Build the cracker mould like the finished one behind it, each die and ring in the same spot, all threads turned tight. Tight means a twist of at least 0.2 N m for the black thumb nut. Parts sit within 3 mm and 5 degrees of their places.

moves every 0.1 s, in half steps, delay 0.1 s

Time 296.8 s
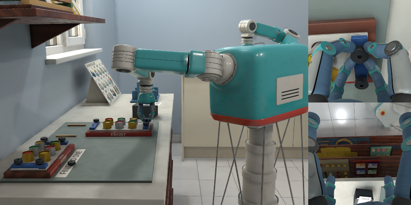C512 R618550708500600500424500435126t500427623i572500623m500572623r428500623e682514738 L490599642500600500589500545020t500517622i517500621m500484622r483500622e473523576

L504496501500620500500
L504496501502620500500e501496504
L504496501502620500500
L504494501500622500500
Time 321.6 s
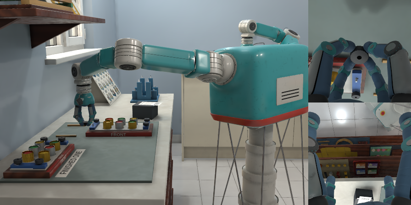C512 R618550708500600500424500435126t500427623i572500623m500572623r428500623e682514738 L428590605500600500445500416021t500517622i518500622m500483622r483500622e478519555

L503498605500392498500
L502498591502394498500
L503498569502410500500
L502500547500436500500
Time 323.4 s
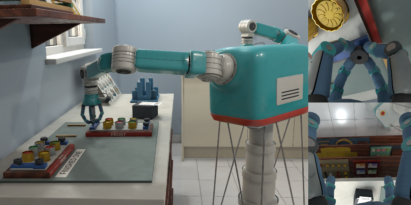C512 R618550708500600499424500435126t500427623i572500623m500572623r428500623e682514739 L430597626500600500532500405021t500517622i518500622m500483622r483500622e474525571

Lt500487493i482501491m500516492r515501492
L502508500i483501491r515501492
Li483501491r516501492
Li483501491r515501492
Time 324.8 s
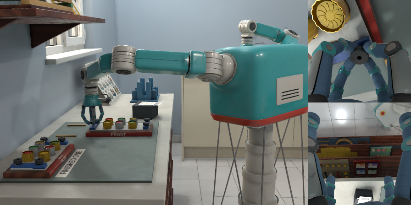C512 R618550708500600499424500435126t500427623i572500623m500572623r428500623e682514739 L430597626500600500532501405021t500517622i518500622m500483622r483500622e474524571

L499498496i483502491r515502493
L498500498i483502491r515502493
Li482502491r515502493
L502502498i482502491r515502492
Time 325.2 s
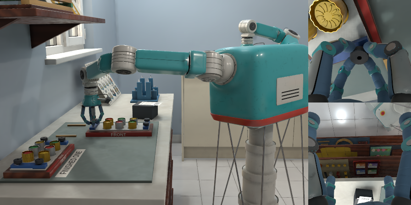C512 R618550708500600500424500435126t500427623i572500623m500572623r428500623e682514738 L430597626500600500532500405021t500517622i518500622m500483622r483500622e474525571

L500502500i483502491r515502492
Li483502491r515502492
L498498500i483502491r515502493
Li482502491r515502493
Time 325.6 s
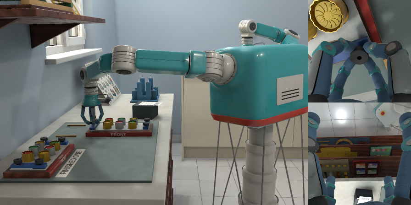C512 R618550708500600500424500435126t500427623i572500623m500572623r428500623e682514739 L430597626500600500532500405021t500517622i518500622m500483622r483500622e474525571

Li482502491r515502493
L499496504i483502491r515502492
Li483502491r515502492
L500500500i483502491r515502492
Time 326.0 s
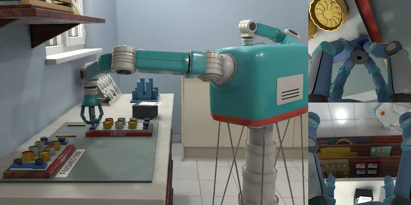C512 R618550708500600500424500435126t500427623i572500623m500572623r428500623e682514739 L430597626500600500532500405021t500517622i518500622m500483622r483500622e473525572

Li483502491r515502492
L501502496i483502491r515502492
Li483502491r515502492
L501502496i483502492r515502493
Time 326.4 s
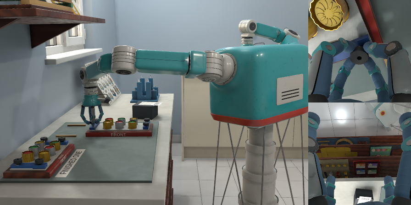C512 R618550708500600500424500435126t500427623i572500623m500572623r428500623e682514738 L430597626500600501532501405021t500517622i518500622m500483622r483500622e473525572

Li483502492r515502493
L502498498i483502492r515502493
Li482502491r515502493
Li482502491r515502493
L504496501i482502491r515502493
L506498501i483502491r515502492
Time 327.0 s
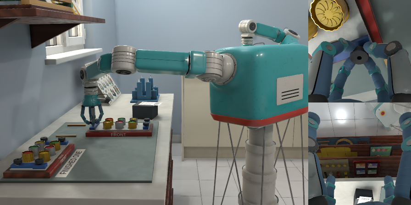C512 R618550708500600500424500435126t500427623i572500623m500572623r428500623e682514739 L430597626500600500532500405021t500517622i518500622m500483622r483500622e473525572

Li483502491r516502492
L500500500i483502491r516502492
L500502500i483502491r515502492
Li482502491r515502492
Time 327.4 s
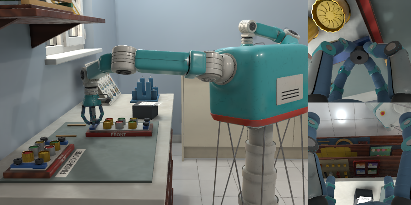C512 R618550708500600500424500435126t500427623i572500623m500572623r428500623e682514739 L430598627500600500532500405021t500517622i518500622m500483622r483500622e473525572

L502502498i482502491r515502492
L502502498i482502491r515502493
L502502498i483502491r516502492
L502502500i483502491m500517491r516502492
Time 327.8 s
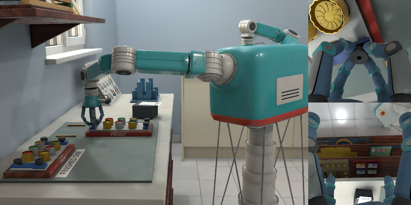C512 R618550708500600500424500435126t500427623i572500623m500572623r428500623e682514738 L430599626500600500532500405021t500517622i517500622m500482622r483500622e473525572

L502502500i483502491r516502492
L502504500i483502491r516502492
Li483502491r516502492
L502504500i483502491r516502492
Li483502491r516502492
L500504498498500500500i483502491r516502492
Li483502491r516502492
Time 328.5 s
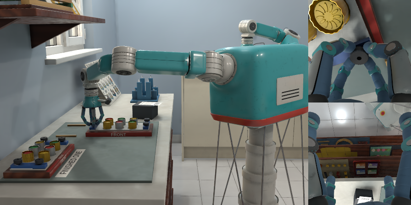C512 R618550708500600500424500435126t500427623i572500623m500572623r428500623e682514739 L430599626500600500532500405021t500516622i517500622m500482622r483500622e473525572

L500502498i483502491r516502492
L500498500i483502491r516502492
Li483502491r516502492
Li483502491m499517491r516502492
Li483502491m499517491r516502492
Li483502491m499517491r516502492
L500500498502510500500t500483490i476502486m499524486r522502487
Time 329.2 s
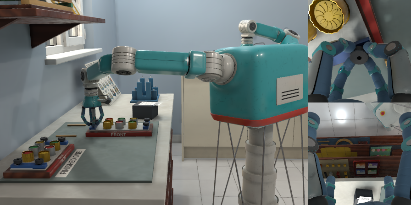C512 R618550708500600500424500435126t500427623i572500623m500572623r428500623e682514739 L430599626500600500532500405021t500517622i517500622m500482622r483500622e473525572

L500500498502530500500t500481488i473502483m499527483r526502484
L500500500500560500500i473502483r526502484
L500500500500590500500t500481488i472502482m499528482r526502483
L500500500500610502500t500480488i472502481r526502483
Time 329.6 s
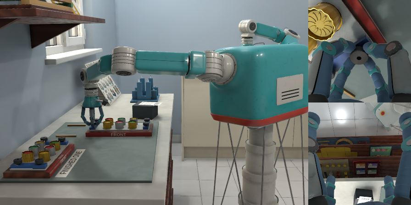C512 R618550708500600500424500435126t500427623i572500623m500572623r428500623e682514739 L430599627500600500492500400020t500516622i517500622m500483622r484500622e473526572

L500500498500618502500i471502481m499528481r527502483
L500500498500620502500i471502481r527502483
L500500498500620500500i472502482r527502483
L500500498500618500500i472502482r527502483
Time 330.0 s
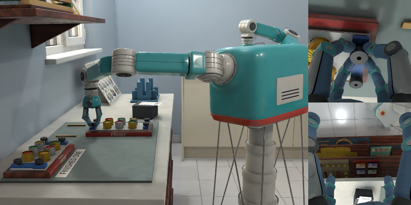C512 R618550708500600500424500435126t500427623i572500623m500572623r428500623e682514739 L430599627500600500413500451020t500516622i517500622m500483622r484500622e473528571

L500500498500618502500i472502482r527502483
L500500498500618502500i472502482r527502483
L500500498500618502500i472502482m499528481r527502483e498500500
L501500496500618502500i472502482m499528481r527502483
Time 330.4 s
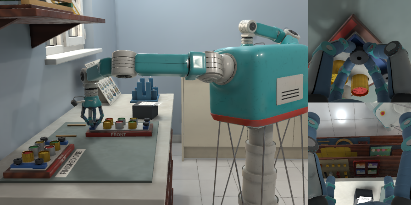C512 R618550708500600500424500435126t500427623i572500623m500572623r428500623e682514738 L430599627500600500403500525020t500516622i517500622m500483622r484500622e473528571

L501500496500618502500i472502482m499528481r527502483
L501500496500618502500i472502482r527502483
L501500496498618500500i472502482r527502483
L501500496498618500500i472502482r527502483
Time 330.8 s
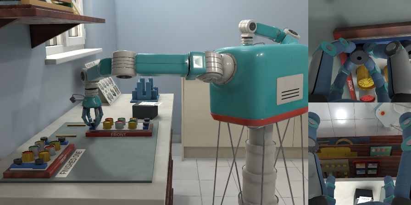C512 R618550708500600499424500435126t500427623i572500623m500572623r428500623e682514738 L430599627500600500467500594020t500516622i517500622m500483622r484500622e473529571

L498500498500618502500i472502482r527502483
L499500496500618502500i472502482r527502483
L498500498500618500500i472502482r527502483
L498502498500618500500i472502482m499528482r527502483e500496502
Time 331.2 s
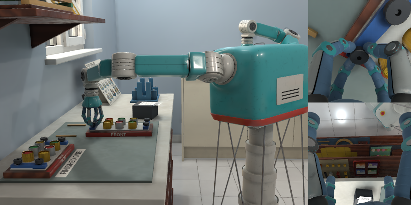C512 R618550708500600500424500435126t500427623i572500623m500572623r428500623e682514738 L430599627500600500542500591020t500516622i517500622m500483622r484500622e473530571

L498500498500616502500i472502482m499528482r527502483
L498500498500616502500i472502482m499528482r527502483
L498500498500618500500i472502482m499528482r527502483
L498500498500618500500i472502482m499528482r527502483
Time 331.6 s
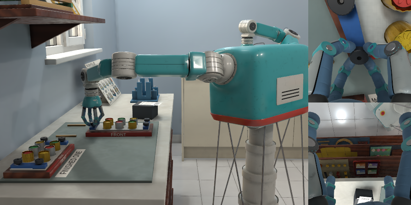C512 R618550708500600500424500435126t500427623i572500623m500572623r428500623e682514738 L430599627500600500599500517020t500516622i517500622m500483622r484500622e473530571

L498502498500618502500i472502482m499528482r527502483
L498500498500618502500i472502482m499528482r527502483
L498500498500618500500i472502482m499528482r527502483
L500502500500596500500i472502482m499528482r526502483
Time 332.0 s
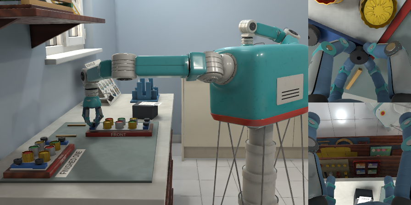C512 R618550708500600500424500435126t500427623i572500623m500572623r428500623e682514738 L430599626500600500583500444020t500516622i517500622m500483622r484500622e473531570

L500500500500552500500i472502482m499528482r526502483
Li472502482m499528482r527502483
Li472502482m499528482r527502483
Li472502482m499528482r527502483
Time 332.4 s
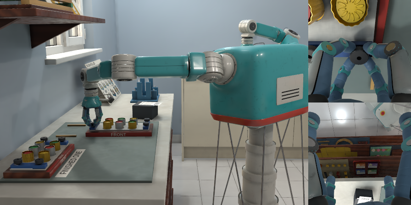C512 R618550708500600500424500435126t500427623i572500623m500572623r428500623e682514738 L430599627500600500568500426020t500516622i517500622m500483622r484500622e473531570

L500498500500500500500i472502482m499528481r527502482
Li472502482m499528481r527502482
Li472502482m499528481r527502482
Li472502482m499528482r527502483
Li472502482m499528482r527502483
Li472502482m499528481r527502482
Li472502482m499528481r527502482
Li472502482m499528481r527502482
Lt500485492i478502488m499522487r521502488
L500500498500496500500t500495498i492501497m500508497r508501497
L500500498500490500500t500501500i501500500m500499500r499500500
L500502498500472500500t500502500i502500500m500498500r498500500
L500502498500450500500t500503500i503500500m500497500r497500500
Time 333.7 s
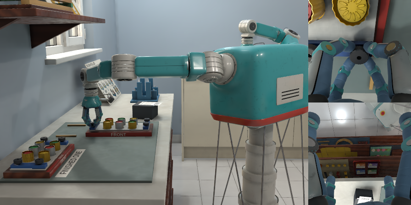C512 R618550708500600500424500435126t500427623i572500623m500572623r428500623e682514738 L430599627500600500575500434024t500518622i519500623m500481622r482500622e473531570

L500500498500422500500t500503500m500497500r497500500
L500498500500396500500
L500496500500384500500i502500500r498500500
L502494500500382500500t500502500i502500500m500498500r497500500
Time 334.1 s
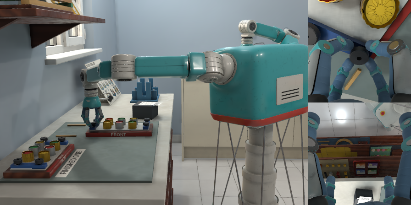C512 R618550708500600500424500435126t500427623i572500623m500572623r428500623e682514738 L430599627500600500599500487029t500521622i521500623m500478622r479500622e473531571

L502494498500382500500t500502501i502500501m500498501r497500501
L502496498500382500500t500503501m500498501
L500496498502382500500i502500501r498500501
L500496500502382500500i501500500e500492500
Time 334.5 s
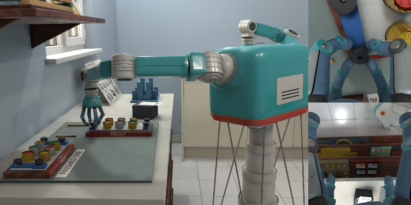C512 R618550708500600500424500435126t500427623i572500623m500572623r428500623e682514738 L430599627500600500574501567034t500524623i524500623m500476623r477500623e473531570

L500496500500382498500m500499500
L502496500500384498500
L502498498500382500500
L500498498500382500500
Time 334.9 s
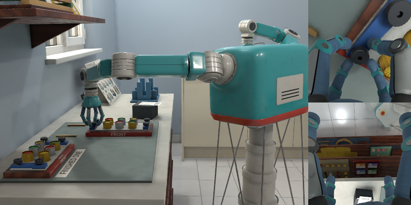C512 R618550708500600500424500435126t500427623i572500623m500572623r428500623e682514738 L430599627500600500486500599035t500524623i524500623m500476623r476500623e473530571

L500496498500382500500
L502498500500382500500
L502498500500382500500
L502498498500382498500e500492502
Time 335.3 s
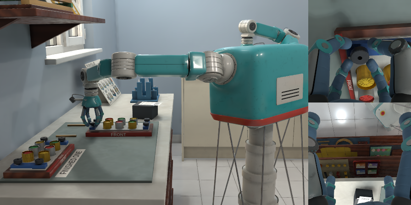C512 R618550708500600500424500435126t500427623i572500623m500572623r428500623e682514738 L430599627499600500421500561035t500524623i524500623m500475623r476500623e473530571

L500496498500382498500
L500496500500382500500
L502498500500382500500
L500498498500384500500
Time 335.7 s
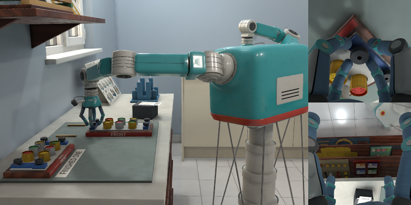C512 R618550708500600500424500435126t500427623i572500623m500572623r428500623e682514738 L430599627500600500402500479035t500524623i524500623m500475623r476500623e473528571

L500496498500382500500
L500496498500382500500
L502496500500382500500
L502498500502382498500
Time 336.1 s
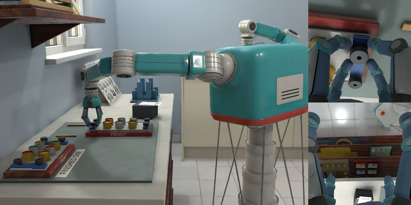C512 R618550708500600500424500435126t500427623i572500623m500572623r428500623e682514738 L430599626499600500463499407035t500524623i524500623m500475623r476500623e473528571

Re500502500 L502498500502382498500e499490504
L500498498500390500500
L500496498500432500500
L500498498500474500500
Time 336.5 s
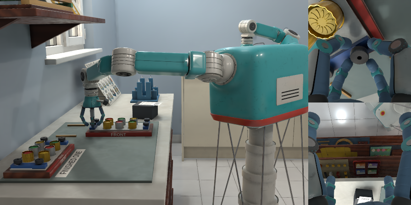C512 R618550708500600499424500435126t500427623i572500623m500572623r428500623e682514738 L430599627499600500531500405035t500524623i524500623m500475623r476500623e473526572

L500498498
hold
Lt500495500i495500500m500504500r504500500
L502496498500504500500m500505500r505500500
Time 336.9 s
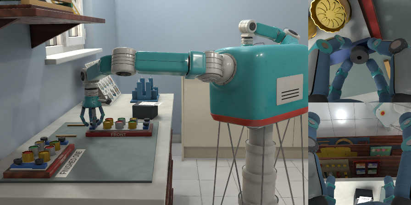C512 R618550708500600500424500435126t500427623i572500623m500572623r428500623e682514738 L430599627499600500536500407034t500524623i524500623m500476623r476500623e473526572

L502496498500508500500t500494500i494500500r505500500
L500498500500516500500t500495500i495500500m500505500r505500500
L500498500500530500500t500498499i498500499m500502499r502500499
L500498500500564500500t500491495i486500493m500512494r513500494
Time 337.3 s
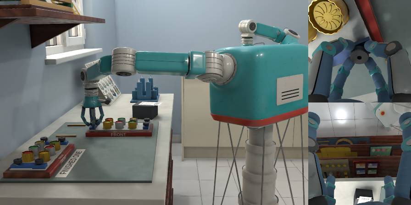C512 R618550708500600500424500435126t500427623i572500623m500572623r428500623e682514738 L430599627500600500524500403024t500519624i519500624m500481623r481500623e473526572

L500498498500600500500t500484491i478500487m500521488r521500488
L500498498500616500500t500487493i481500489m500517491r518500490
L500496500500620502500t500486493i480500489m500518491r519500490
L500496500500620502500i479500489m500519490r520500489
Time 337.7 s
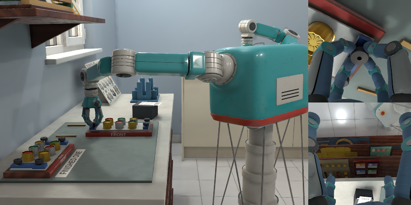C512 R618550708500600500424500435126t500427623i572500623m500572623r428500623e682514738 L430599627500600500438500421021t500517622i517500622m500483622r483500622e473528571

L500496498500620500500t500486492i479500488m500520489
L500496498500620500500
L500496498500620502500
L500496498502620502500
